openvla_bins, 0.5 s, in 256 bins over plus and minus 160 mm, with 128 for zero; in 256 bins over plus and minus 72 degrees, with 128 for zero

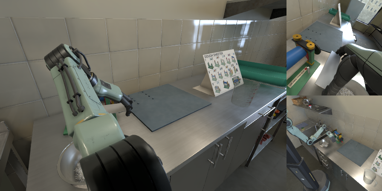R -142 62 572, -15 79 60, 92 -11 38, 115, tips 19 -23 142, 28 136 144, 6 136 146, -16 127 145. Base. Camera 448, -2 -89 -45

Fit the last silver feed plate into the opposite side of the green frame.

69 121 135 115 139 123 255 128 130 128 127 127 128 128 127 128 128 128 128 128 128 128
